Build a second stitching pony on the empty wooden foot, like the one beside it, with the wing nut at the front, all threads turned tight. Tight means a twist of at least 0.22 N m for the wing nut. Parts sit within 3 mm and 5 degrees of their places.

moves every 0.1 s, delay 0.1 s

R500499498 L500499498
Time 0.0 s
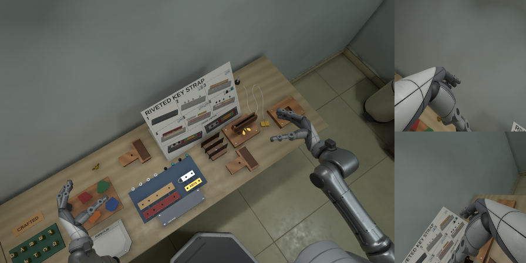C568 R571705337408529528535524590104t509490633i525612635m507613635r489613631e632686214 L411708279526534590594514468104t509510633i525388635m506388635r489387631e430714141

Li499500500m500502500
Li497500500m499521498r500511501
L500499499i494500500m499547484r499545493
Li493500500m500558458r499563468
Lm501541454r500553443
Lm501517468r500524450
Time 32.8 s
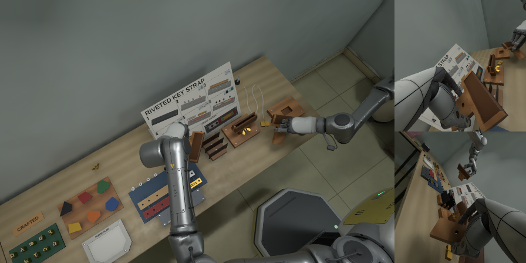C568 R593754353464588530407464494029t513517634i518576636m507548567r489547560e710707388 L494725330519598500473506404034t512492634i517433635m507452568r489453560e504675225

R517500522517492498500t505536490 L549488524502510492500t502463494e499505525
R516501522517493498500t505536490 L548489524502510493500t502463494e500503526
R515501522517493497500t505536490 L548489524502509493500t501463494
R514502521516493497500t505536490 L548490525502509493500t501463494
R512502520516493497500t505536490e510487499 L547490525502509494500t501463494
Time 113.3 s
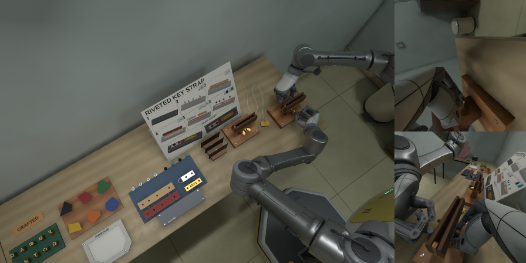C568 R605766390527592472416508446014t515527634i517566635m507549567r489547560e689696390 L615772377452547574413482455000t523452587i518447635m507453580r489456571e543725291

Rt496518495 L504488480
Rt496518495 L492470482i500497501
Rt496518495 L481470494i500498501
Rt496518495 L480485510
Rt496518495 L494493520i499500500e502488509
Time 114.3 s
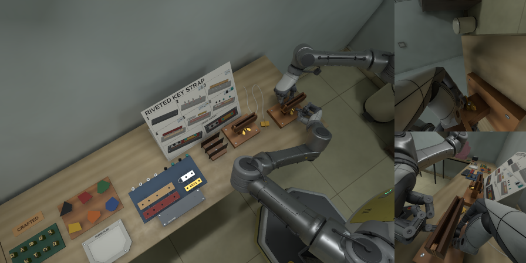C568 R605766390527592472417508445014t515527634i517566635m507549567r489547560e689696390 L618767381451547574413481455000t523452587i519451634m507453580r489456571e545722294

Rt496518495 L488516483
Rt496518495 L501505479
Rt496518495 L503488480i500501500
Rt496518495 L492470482i500503499
Rt496518495 L486470488e482477495
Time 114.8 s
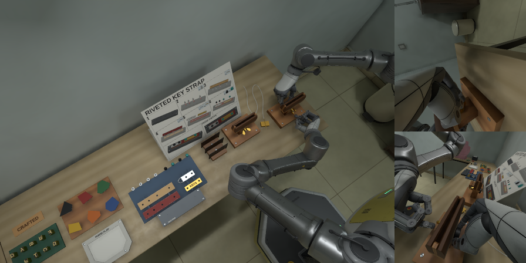C568 R605766390527592472417508446014t515527634i517566635m507549567r489547560e689696390 L615766372452547574413482455000t523452587i518446635m507453580r489456571e540723289

Rt496518495 L491484494
Rt496518495 Li500501500
Rt496518495
Rt496518495
Rt496518495
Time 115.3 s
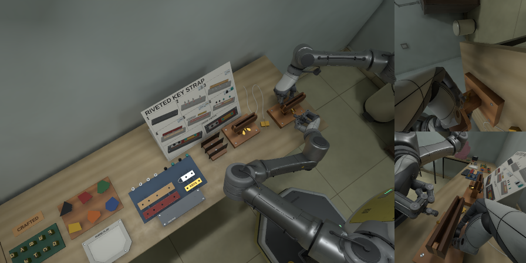C568 R605766390527592472417508445014t515527634i517566635m507549567r489547560e689696390 L613762371452547574413482455000t523452587i519448635m507453580r489456571e537720288

Rt495518495 L499499502
Rt495518495 L493501511
Rt495518495 L491501519
Rt495518495 L503498519
Rt495518495 L516496514
Rt495518495 L519500509
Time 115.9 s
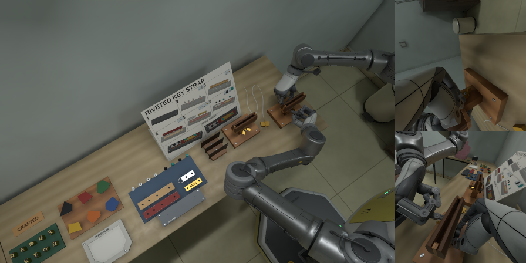C568 R605766390527592472417508445014t515527634i517566635m507549567r489547560e689696390 L612762378452547574413482455000t523452587i519451634m507453580r489456571e540719292

Rt495518495 L514503506
Rt495518495 L506497501i499494502e504496506
Rt495518495 L500493498i499493502e498493502
Rt495518495 L501501499
Rt495518495 L504511501i500499500
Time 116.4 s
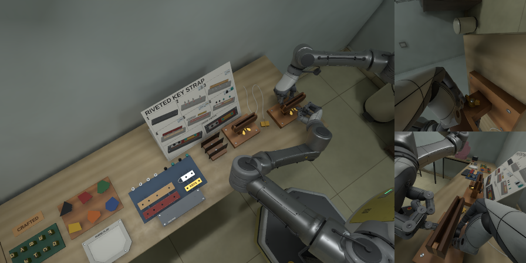C568 R605766390527592472417508445014t515527634i517566635m507549567r489547560e689696390 L617762380452547574413482455000t523452587i518447635m507453580r489456571e543719295

Rt495518495 L504513501i499496501
Rt495518495 L502511500i499496502
Rt495518495 L501507499i500500501
Rt495518495 L500504499500500500500i499496502
Rt495518495 Li500499500
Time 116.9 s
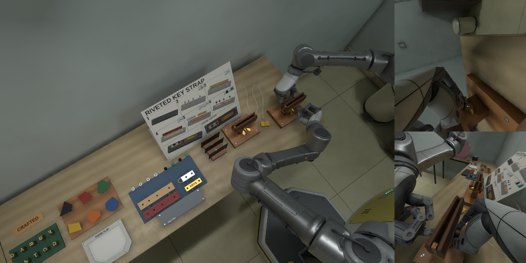C568 R605766390527592472417508445014t515527634i517566635m507549567r489547560e689696390 L618766381452547574413482455000t523452587i519449634m507453580r489456571e544722295

Rt495518495 Li500499500
Rt495518495 L499504499i500501500
Rt495518495 L499506498i500499501
Rt495518495 L497508497i500501500
Rt495518495 L496509497i500498501
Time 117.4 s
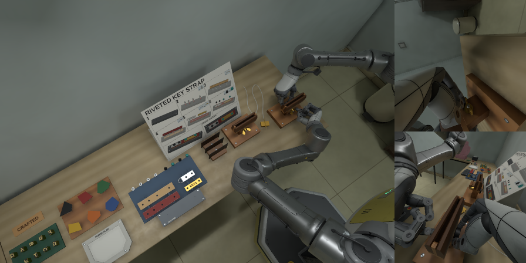C568 R605766390527592472417508445014t515527634i517566635m507549567r489547560e689696390 L618767381452546574413482455000t523452587i519450634m507453580r489456571e544723294

Rt495518495 L494510496
Rt495518495 L492511495i500498500
Rt495518495 L491511495
Rt495518495
Rt495518495 Li500501500
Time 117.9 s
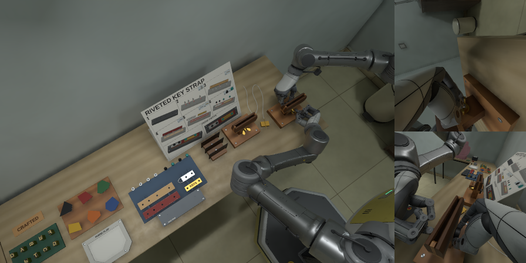C568 R605766390527592472416508446014t515527634i517566635m507549567r489547560e689696390 L617768380452546575412482455000t523452587i518446635m507453580r489456571e543724292

Rt495518495 L494508498
Rt495518495 Li500502499
Rt496513497i502488497 L495507499i501505498
Rt499504499i501497499 L498505501i501506498
Rt500499500i500501500 L501501502i501506498
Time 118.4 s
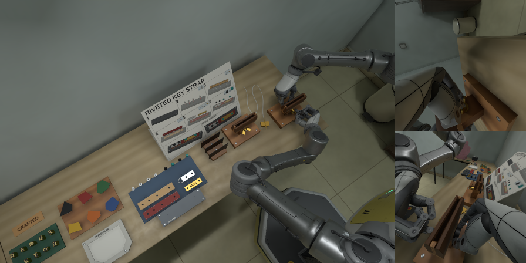C568 R605766390527592472416508446014t515527634i517566636m507549567r489547560e689696390 L617768380452546575412482455000t523452587i518446635m507453580r489456571e543724292

L504497502i501505498
Rt500499500 L506493499i500502499
Rt500499500i500501500 L510491489i500501500e504495506
R500498498500500500500t500497500i500503500 L514488481
Rt499493500i499510500m500500502r500498504 L515478478i500499501
